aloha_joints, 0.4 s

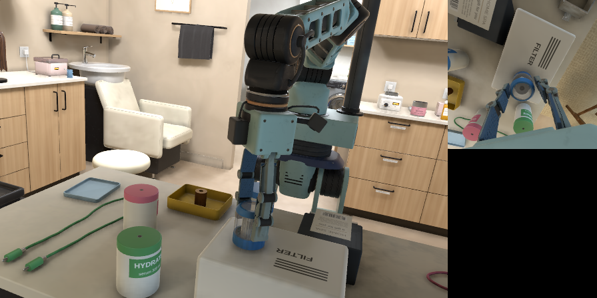R joints -18 66 -41 49 -142 -76 -141, 697 23 1003, -1 0 -100, 79 62 -1, 63. Torso joints 446. Base. Camera 1230 146 1275, -91 -31 -28, -35 93 9
[-0.308, 1.150, -0.715, 0.856, -2.482, -1.327, -2.461, 0.45, 0.446, 0.000, 0.000, 0.000]

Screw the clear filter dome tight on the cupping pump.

[-0.307, 1.153, -0.715, 0.850, -2.480, -1.330, -2.452, 0.16, 0.446, 0.000, 0.000, 0.000]
